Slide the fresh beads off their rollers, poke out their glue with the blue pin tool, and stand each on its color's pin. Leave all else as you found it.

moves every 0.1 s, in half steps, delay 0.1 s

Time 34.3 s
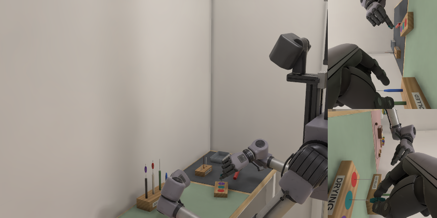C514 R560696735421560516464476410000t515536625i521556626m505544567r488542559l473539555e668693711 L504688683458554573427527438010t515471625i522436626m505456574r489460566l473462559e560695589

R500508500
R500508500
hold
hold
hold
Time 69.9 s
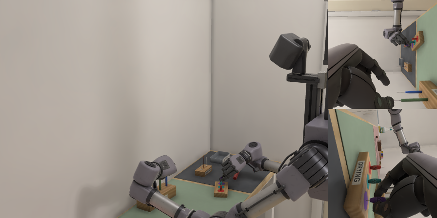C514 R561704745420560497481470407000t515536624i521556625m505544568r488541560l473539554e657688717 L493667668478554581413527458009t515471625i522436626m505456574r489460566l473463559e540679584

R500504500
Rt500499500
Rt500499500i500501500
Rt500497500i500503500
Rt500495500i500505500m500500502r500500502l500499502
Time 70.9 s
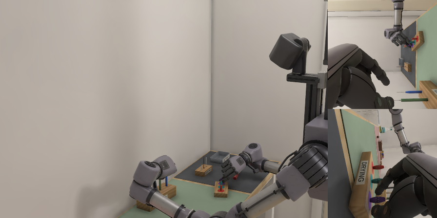C514 R561705745420560497481470407007t514530625i522562626m505543573r489540565l473538558e657689717 L493667668478554581413527458009t515471625i522436626m505456574r489460566l473463559e540679584

R514454500t500496500i500504500r500500501l500500501 L504486484t500510500i501490500
R522444503t500493500i501507500 L505482480t500511500i501490500
R536438503t500490500i501510500 L507478478t500511500i501490500
R550438501t500489500i501511500 L509476476
R556444502t500489500i501511500 L509480476
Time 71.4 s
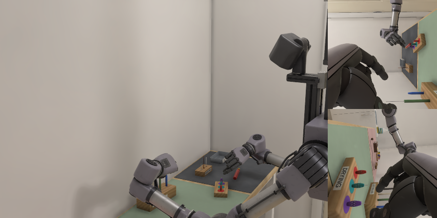C514 R566692745420560497480470407018t515524625i522570626m505543574r489540566l473538559e663686720 L495662664478554581413527458029t515484625i523423626m505456574r489460566l473463559e540679581

R550452501t500492500 L507482478
R538464503 L504486484
R526476503 L500490490
R512488500 L500496496
hold
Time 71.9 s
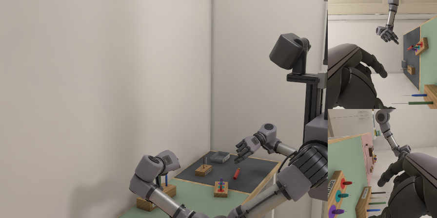C514 R578681745420560497480470407034t515512625i524580626m505543574r489540566l473538559e676681725 L496658659478554581413527458035t515488625i523420626m505456574r489460566l473463559e539678576

hold
L500500500
hold
hold
hold
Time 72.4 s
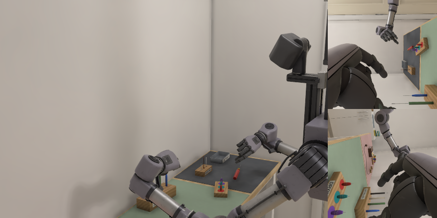C514 R578680745420560497481470407034t515512625i524580626m505543574r489540566l473538559e677681725 L496658658478554581413527458035t515488625i523420626m505456574r489460566l473463559e539678576

hold
hold
hold
hold
hold
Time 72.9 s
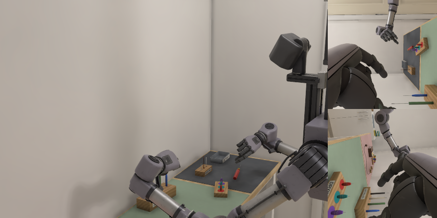C514 R578680745420560497481470407034t515512625i524580626m505543574r489540566l473538559e677681725 L496658658478554581413527458035t515488625i524420626m505456574r489460566l473463559e539678576

done
